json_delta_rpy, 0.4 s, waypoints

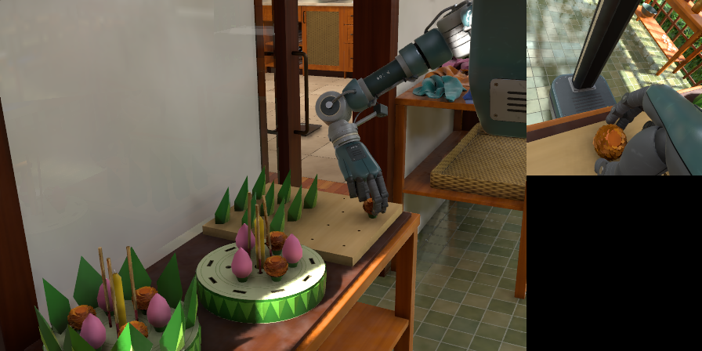R 385 -301 62, -12 -12 -98, -70 71 0, 42, tips 15 18 124, 24 75 125, 6 75 125, -10 40 66, -21 40 59. Base. Camera -67 937 601, 47 -81 -34, -87 -49 -4

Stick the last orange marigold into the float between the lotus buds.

{"arm": {"position": {"x": 0.1, "y": -0.1, "z": 0.1}, "grip": 0.30, "thumb": {"thumb_x": 0.1, "thumb_y": 6.8, "thumb_z": 0.0}, "index": {"index_x": 0.0, "index_y": -8.0, "index_z": 0.0}, "middle": {"middle_x": -0.1, "middle_y": -8.0, "middle_z": 0.0}, "ring": {"ring_x": 0.0, "ring_y": 0.1, "ring_z": -0.3}, "little": {"little_x": 0.3, "little_y": 0.0, "little_z": 0.1}}}
